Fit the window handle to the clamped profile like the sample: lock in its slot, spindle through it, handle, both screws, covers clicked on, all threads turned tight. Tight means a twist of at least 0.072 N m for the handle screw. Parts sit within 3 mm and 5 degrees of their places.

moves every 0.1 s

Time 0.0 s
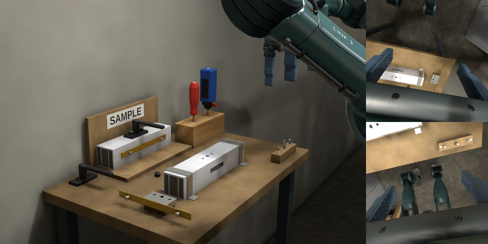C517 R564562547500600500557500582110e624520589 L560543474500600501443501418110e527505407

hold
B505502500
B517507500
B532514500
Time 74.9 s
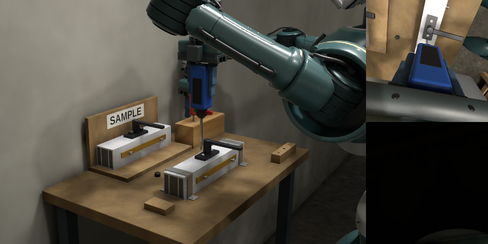C517 R509612632494600505557500582028e585548616 L513564529500600502584501446042e499509454

R501533499 L475475458499491500500
R500525500 L469483451500489499500e503503450
R500515499 L468485448500488499500e505506449
R500506499 L469485447500488500500e507509452
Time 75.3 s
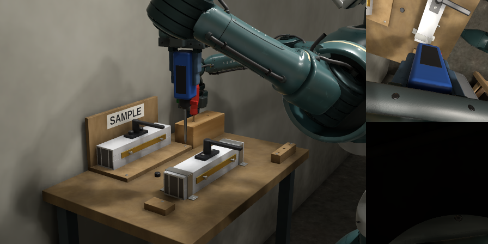C517 R509622632494600505557500582028e584553616 L501555510501600502591500458042e501510434

L469487449499488500500e508511456
L471492454499489500500e508512463
L476498460499491500500e507513469
L484506473500494500500
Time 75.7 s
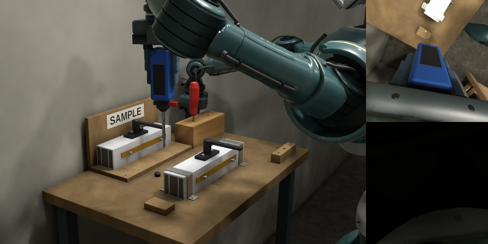C517 R509623632494600505557500582028e584553616 L490552491501600501596500473042e504515418

L492511487
L497508497
L499502500
hold
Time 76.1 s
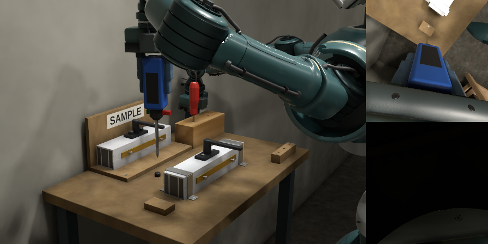C517 R509623632494600505557500582028e584553616 L487555487501600502597500475042e504518415

hold
R500500500500500500472
hold
hold
hold
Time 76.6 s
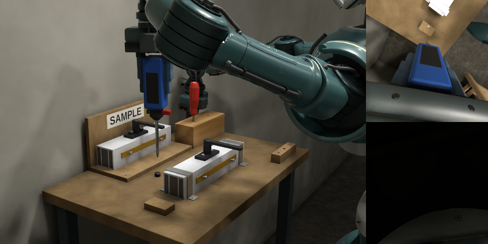C517 R509623632494600505557500582015e584553616 L487555487501600502597500475042e504518415

hold
hold
R500496500
R500487500
R500471500
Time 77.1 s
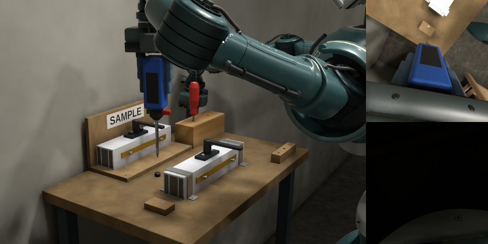C517 R509621632494600505557500582015e585552616 L487555487501600502597500475042e504518415

R500453499
R500439496500502500500
R499432493499504500500
R498430487499506500500
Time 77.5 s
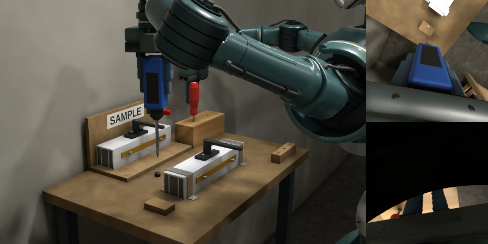C517 R508594629493600504560501580015e586542617 L487555487501600502597500475042e504518415

R497431481499508499500
R496438472500512499500
R494448462499517499500
R493463452499521499500e489475485
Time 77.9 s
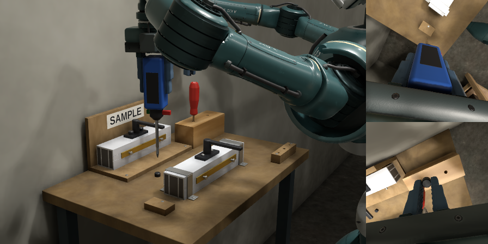C517 R506570616495600505574500567015e583530613 L487555487501600502597500475042e504518415

R492480444499524500500e487482486
R493493440499526500500
R495500438499527500500
R497502438499528499500
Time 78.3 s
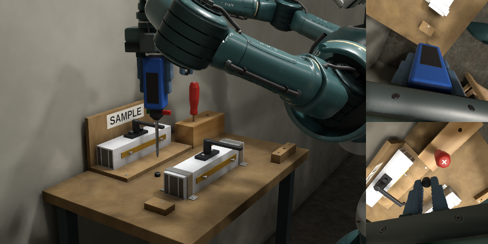C517 R504567592498600506594500535015e578524607 L487555487501600502597500475042e504518415

R500502438499528499500
R503502438499528500500
R506502438500528500500
R509502439500527500500e486489479
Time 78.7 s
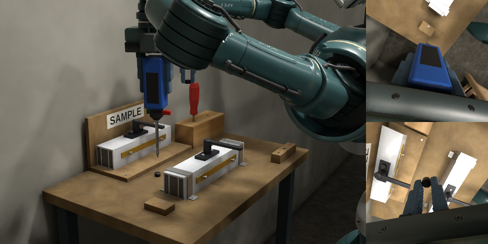C517 R506567566501600506600499496015e571522599 L487555487501600501597500475042e504518415

R512503439500527500500e487488478
R514508441500527500500
R514518443500526499500
R513531449500523499500
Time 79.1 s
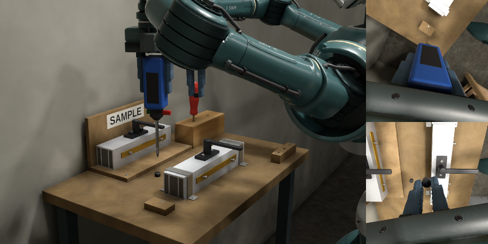C517 R511572542504600507592499460015e565518590 L487555487501600502597500475042e504518415

R511546457500520500500
R508556469500515500500
R505560482500509500500
R502553491500504500500
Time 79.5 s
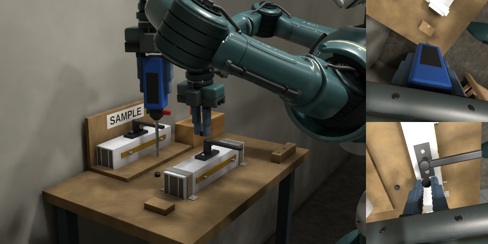C517 R514595530506600507583499444015e558526584 L487555487501600502597500475042e504518415

R501537496
R501520499e497507498
R500508500
R500502500
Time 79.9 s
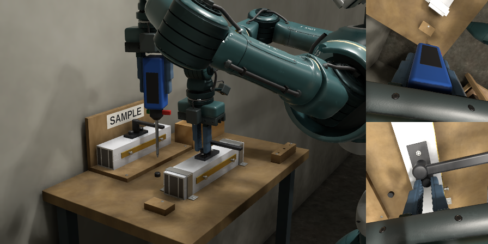C517 R514603530506600507583499444015e556531583 L487555487501600502597500475042e504518415

hold
hold
R500501502500501500500
R500502504
R500503504
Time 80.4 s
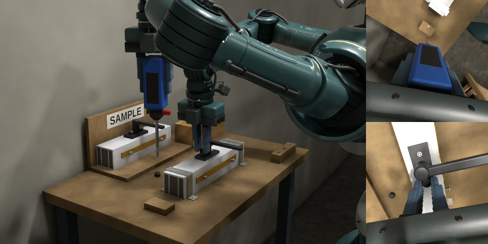C517 R514604531506600506582499443015e556531583 L487555487501600502597500475042e504518415

R500503502
R501504501
R501504501
R501505501
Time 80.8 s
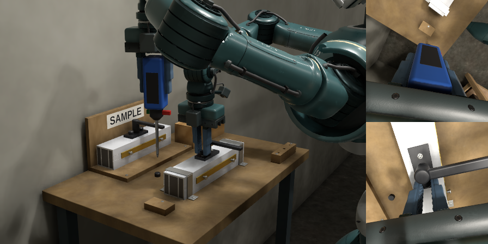C517 R514605531506600506582499443015e556532584 L487555487501600502597500475042e504518415

R501504501
R501503501
hold
hold
R500500500500500500500
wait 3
R500500500500500500510
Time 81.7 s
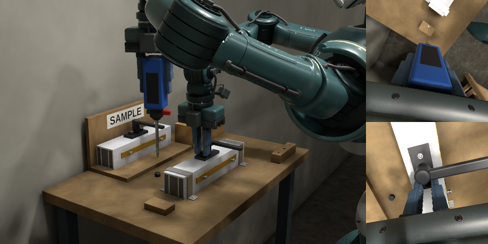C517 R514606531506600506582499443015e556532584 L487555487501600502597500475042e504518415

R500500500500500500507
hold
hold
R500498500499500501500
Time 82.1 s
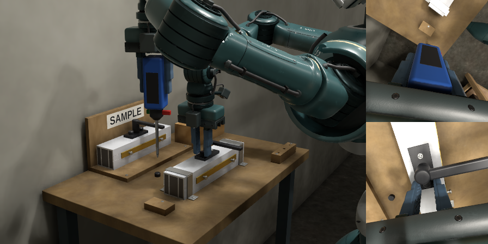C517 R514606531506600506582499443022e556532584 L487555487501600502597500475042e504518415

R500493499495500504500
R500490499493500505500
R500493499
hold
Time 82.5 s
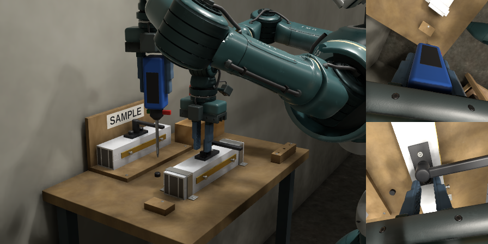C517 R514603531501600500582499443022e559531588 L487555487500600502597500475042e504518415

hold
R500500500500500500478
hold
R500501500
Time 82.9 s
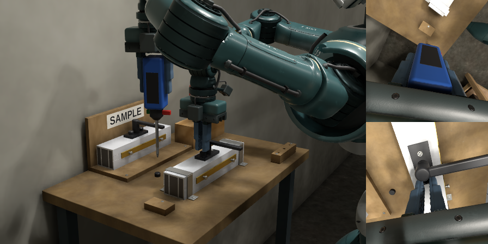C517 R514603530501600500582499443006e559531588 L487555487501600502597500475042e504518415

hold
hold
R501503500
R501506500
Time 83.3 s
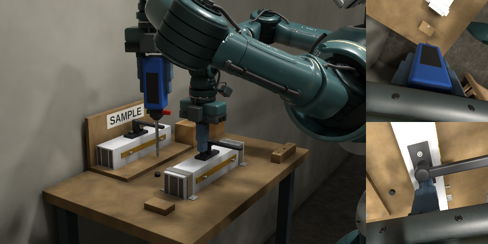C517 R514604530501600500582499443000e559532588 L487555487501600502597500475042e504518415

R500509500
R500510500
R500514500 L500500500
R500517500
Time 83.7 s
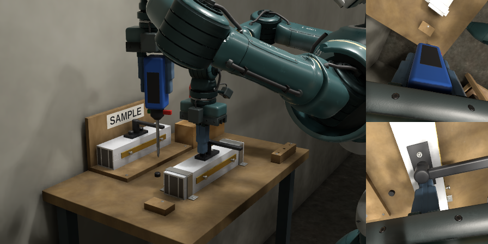C517 R514605530500600500582500443000e559532588 L488554487500600502597500475042e504518415

hold
R500518500
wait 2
R500511500
R500502500
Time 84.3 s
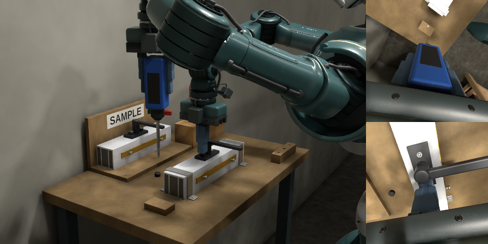C517 R514605530500600500582500443000e558532587 L488555487500600502597500475042e504518415

R498488501
R493474502
R483476504
R472491506500500501528
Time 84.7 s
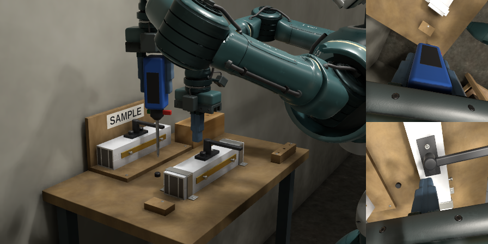C517 R511597531501600500582499443000e559530587 L488555487500600502597500475042e504518415

R458509509
R449518511
R451525511
R459528509
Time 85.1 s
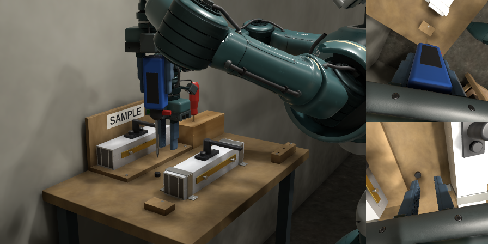C517 R490605536501600499582499443028e553538577 L487555487500600502597500475042e504518415

R474525506
R488519503
R497511501
hold
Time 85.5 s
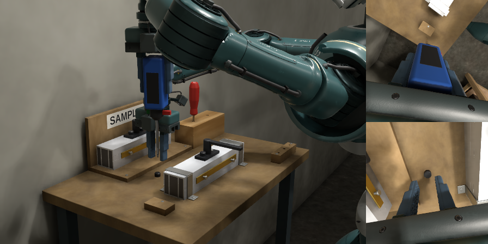C517 R485611537501600499582499443028e550544572 L487555487501600502597500475042e504518415

hold
hold
R500506500
R500513500
R500521499
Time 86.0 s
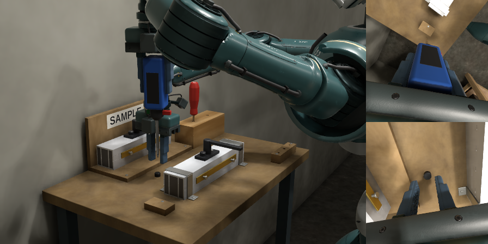C517 R485614537501600499582499443028e550546572 L487555487501600502597500475042e504518415

R500524499
R500521500
R500514500
hold
